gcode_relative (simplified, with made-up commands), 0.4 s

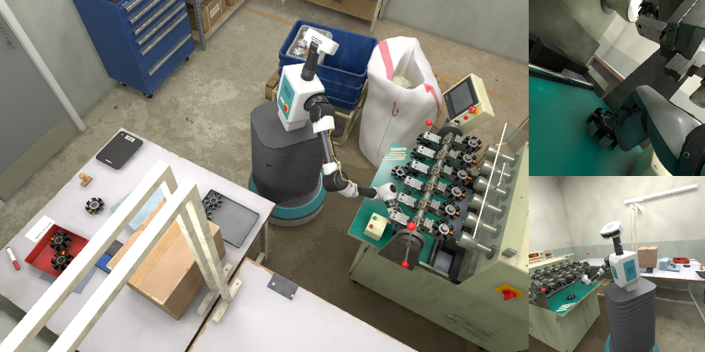R 269 -764 742, -8 -59 -80, -9 -80 60, 0, tips 21 44 81, 18 48 125, 6 44 75, -10 40 66, -22 39 59. Base. Camera -621 -1220 2469, 18 50 -85, 94 -34 0

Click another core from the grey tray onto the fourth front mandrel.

G91 G1 X-0.2 Y0.4 Z-3.9 A0.6 B0.2 C0.0 S0.0
